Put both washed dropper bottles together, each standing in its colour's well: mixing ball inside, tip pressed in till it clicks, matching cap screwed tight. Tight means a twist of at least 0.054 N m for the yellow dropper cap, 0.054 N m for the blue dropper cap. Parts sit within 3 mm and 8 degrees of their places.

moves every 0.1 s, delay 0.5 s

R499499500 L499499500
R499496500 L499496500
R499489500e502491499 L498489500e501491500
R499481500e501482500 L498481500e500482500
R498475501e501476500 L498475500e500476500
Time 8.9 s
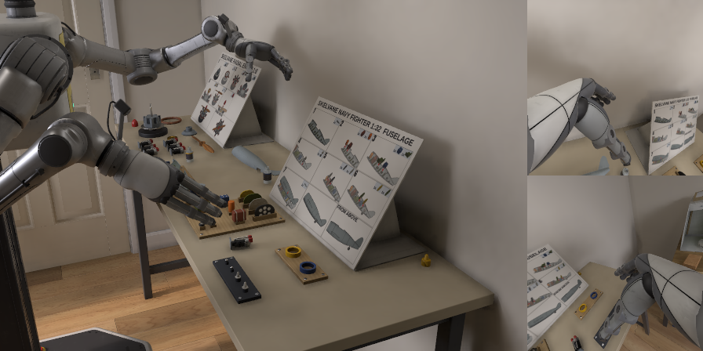C522 R467602476554565553567505426104t509490633i525612635m507613635r489613631e349613450 L501579641524564427404504471104t509510633i525388635m506387635r489387631e393584705

R498474501e502476498 L498475500e501476500
R499477500e502478499 L499477500e501478499
R499484500e499483503 L499484500e500483499
R499493500 L499492500
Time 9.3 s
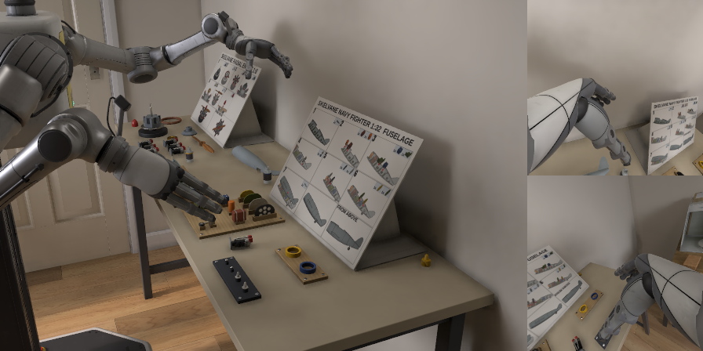C522 R467599476554565553567505426104t509490633i525612635m507613635r489613631e349612450 L501576641524564427404504471104t509510633i525388635m506387635r489387631e393582705

hold
hold
hold
hold
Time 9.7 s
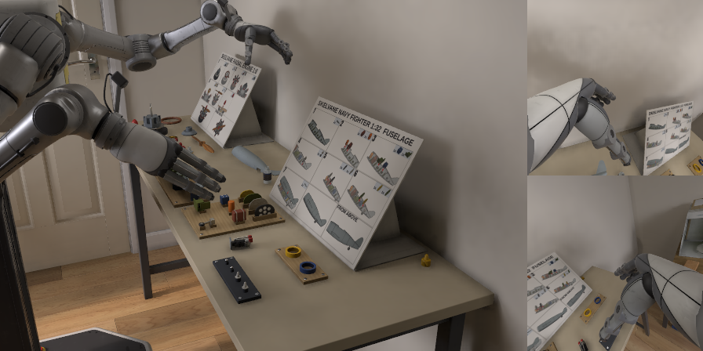C522 R467589476554565553567505426104t509490633i525612635m507613635r489613631e350602450 L501566641524564427404504471104t509510633i525388635m506387635r489387631e393572706

hold
Li498500500m499509500r500502500
Li496500500m499532493r499527500
Li493500500m499557471r499558481
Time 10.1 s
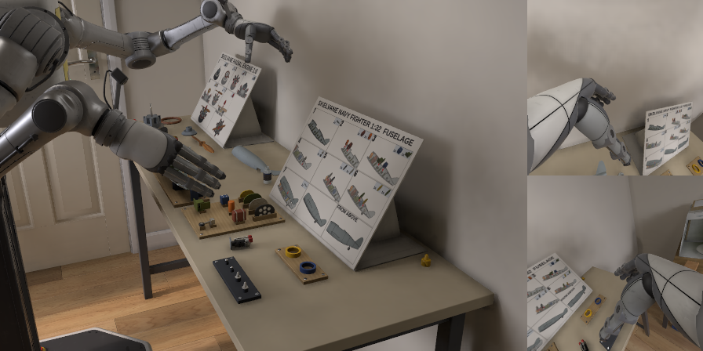C522 R467588476554565553567505426104t509490633i525612635m507613635r489613631e349600450 L501565641524564427404504471104t509510633i525388635m506387635r489387631e393570705

Li493500500m501552453r500564454
Lm502532454r501540446
Lr502514462
hold
Lm500501497r501501493
Lr500500495
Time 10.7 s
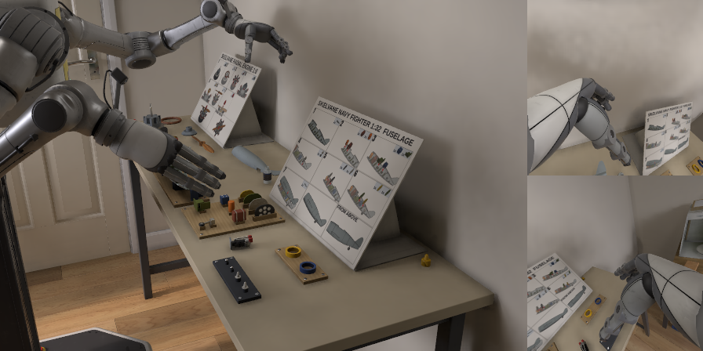C522 R467588476554565553567505426104t509490633i525612635m507613635r489613631e349600450 L501565641524564427404504471089t509510633i521388635m505421627r488416630e393570705

Lm500500499
Ri498500500m499486499r500495501
Ri495500500m498458489r499471498
Ri493500500m499440463r499437474
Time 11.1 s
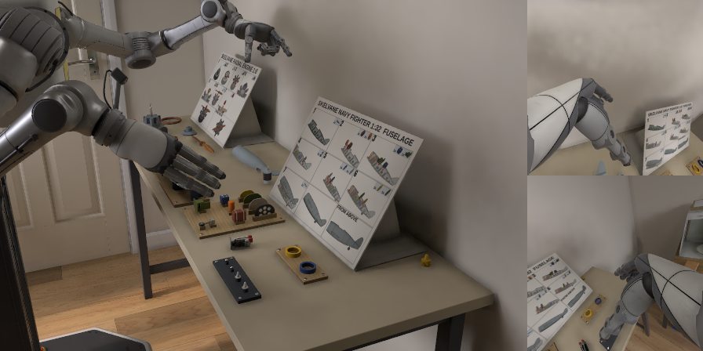C522 R467588476554565553567505426104t509490633i525612635m507613635r489613631e349600450 L501565641524564427404504471073t509510633i516388634m507453582r489457576e393570705

Ri494500499m501451449r501438447
Rm502476458r505464446
Rm501494479r503490468
Rr499498490
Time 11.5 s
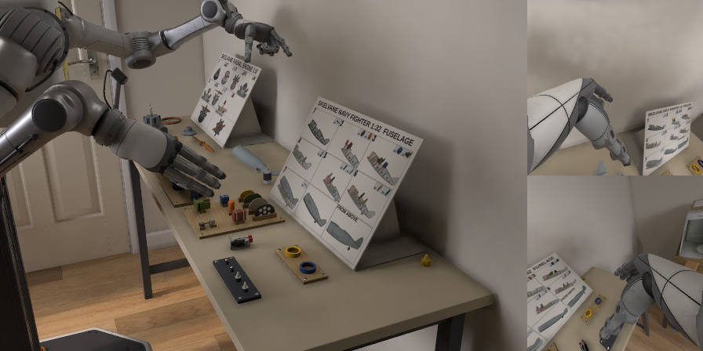C522 R467588476554565553567505426104t509490633i525612635m506610635r489612632e349600450 L501565641524564427404504471073t509510633i516388634m507453581r489457571e393570705

Rm500500498r500500495
hold
Rr500501497
R502500506503499500500t501505501i499499500 L495503500496499503500t501495501i500508502
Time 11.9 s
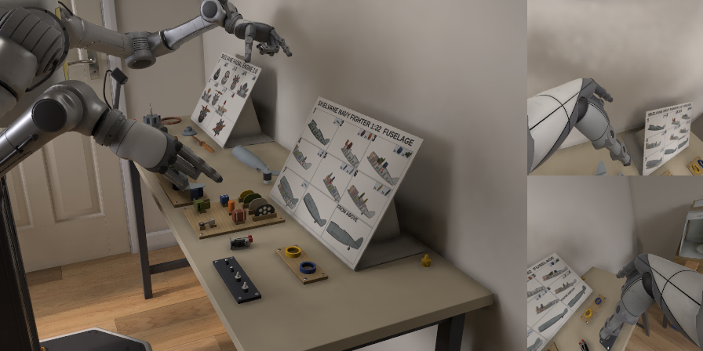C522 R467588476554565553567505426072t509490633i517609635m506548587r490544585e349600450 L501565641524564427404504471073t509510633i516388634m507453580r489457571e393570705

R507501516510498500500t501509501i499496500 L489509499490497508500t501491501i500512502
R512502527516496501500t502511501i500493500 L484514498485495512500t502489500i500514501
R515503536520495501500t502511500i500495499 L483515498483494513500t502490500i500511500
R516502540523494502500t502509500 L483515498484494514500t502491500i500509500
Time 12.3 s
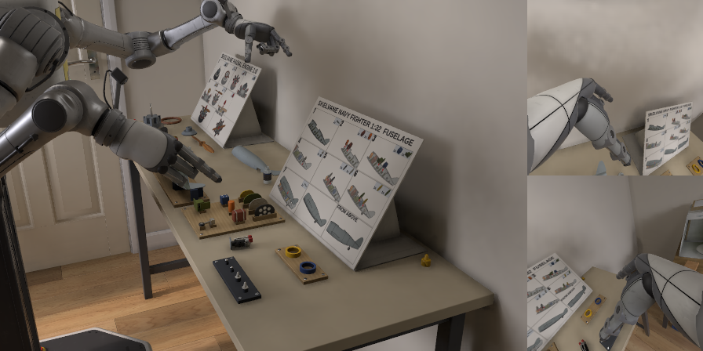C522 R467588476554565553567505426071t509490633i517608636m507547581r490543572e349600450 L501565641524564427404504471073t509510633i516388634m507453580r489457571e393570705

R516501542524494504500t502509500i500496499 L482515499484494515500t502490500i500509500
R515500542523494505500t502510500i500493500e535522515 L482514500484494515500t502489500i500510500
R513498543523494506500t502510500i500490500e535522518 L483514500484493515500t502490500i500503500
R512497542523494507500t501503500i500490500 L487511500488495511500t501496500i500503500
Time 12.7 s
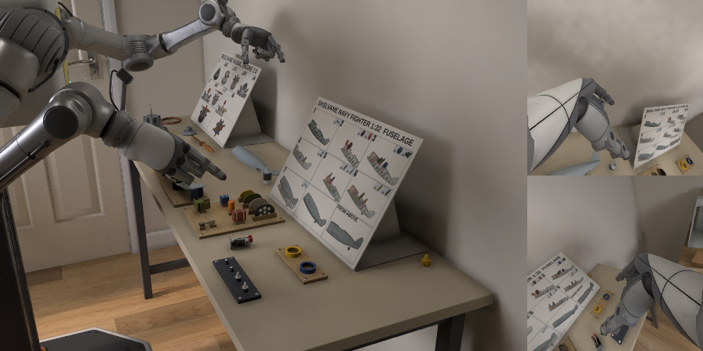C522 R470589482552558563569515430060t510498634i516601637m507547580r489543571e354603451 L497569640521557420406490468059t510502634i516400636m507453580r489457571e390573706

R510497541522493508500t501502500i500497500 L493505500494498505500t500498500i500502500
R508498536519494508500t500502500i500497500 Lt500503500i500500499
R506497531516495508500t500502500i500498500 L499499500t500493500i501509499m500500499r500500499
R504497522511496506500 Lt500501500i500501500m500500499r500499500
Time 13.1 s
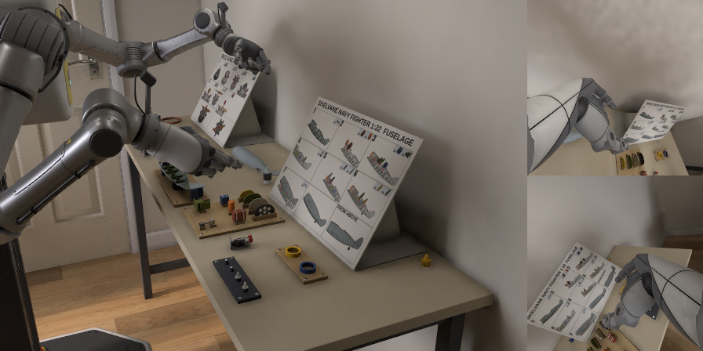C522 R476589498545539581573536442047t512508634i516597636m507547580r489543571e367612457 L491574639519543412413466465044t512491634i516410636m507453580r489457571e384578706

R501498510t500502499i500496499 Lt501498500m499500500
R499499502t501510499i501488498m500500497r500500498 Lm500500501r500500501
Rt500501500i499500500m500499500r499500500
Rt500498500i500503500m500500501r500500501
